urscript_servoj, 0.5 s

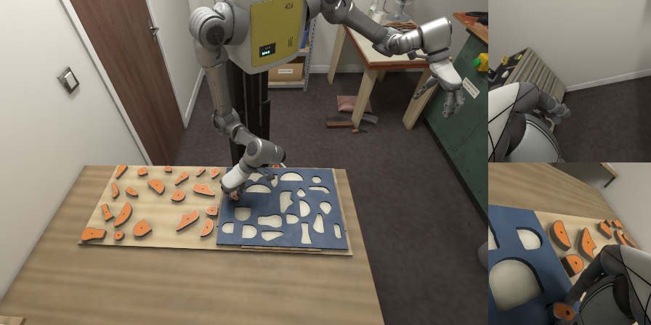R joints -2 -1 -5 109 -41 -114 80, 387 -365 922, -13 0 -99, -6 -100 1, 6, tips 16 34 134, 17 66 135, 7 48 68, -11 47 60. L joints 23 54 -17 129 40 -91 46, 582 341 1162, 0 0 -100, -100 0 0, 104, tips 9 10 133, 25 -112 135, 6 -113 135, -11 -113 131. Torso joints 915. Base. Camera 892 -568 1737, -58 30 -75, 51 86 -6
servoj([-0.0391, -0.0205, -0.0870, 1.9040, -0.7236, -1.9833, 1.3990]) # right
rq_move(239) # right
set_thumb([0.016, 0.034, 0.134]) # right
set_index([0.017, 0.066, 0.135]) # right
set_middle([0.007, 0.048, 0.068]) # right
set_ring([-0.011, 0.047, 0.060]) # right
servoj([0.3945, 0.9403, -0.2901, 2.2474, 0.6974, -1.5885, 0.7958]) # left
rq_move(0) # left
set_thumb([0.009, 0.010, 0.133]) # left
set_index([0.025, -0.112, 0.135]) # left
set_middle([0.006, -0.113, 0.135]) # left
set_ring([-0.011, -0.113, 0.131]) # left
set_torso([0.915])
set_base([0.000, 0.000, 0.0000])

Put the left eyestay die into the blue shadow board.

rq_move(233) # right
set_thumb([0.016, 0.032, 0.134]) # right
set_index([0.017, 0.068, 0.135]) # right
